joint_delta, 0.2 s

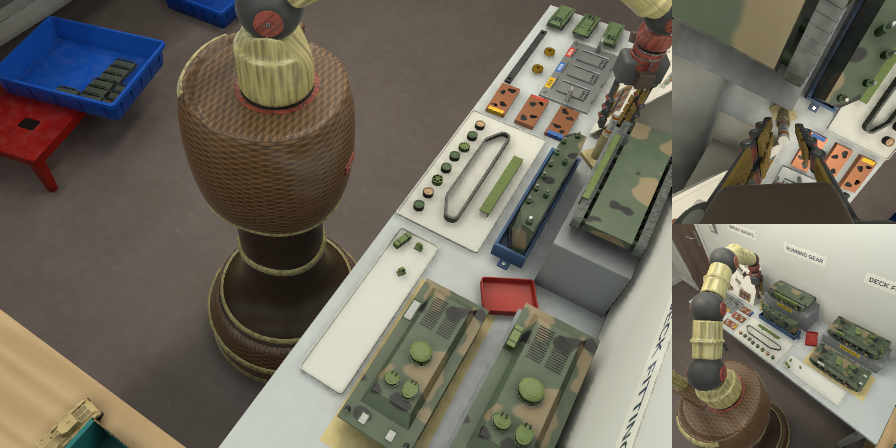R joints -21 51 18 55 0 54 95, 752 270 133, 1 -1 -100, -96 -27 0, 36. Torso joints 307. Base. Camera 485 -887 1089, -20 56 -80, 94 33 0

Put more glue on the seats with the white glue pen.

R500501500499500498500500 B500500500
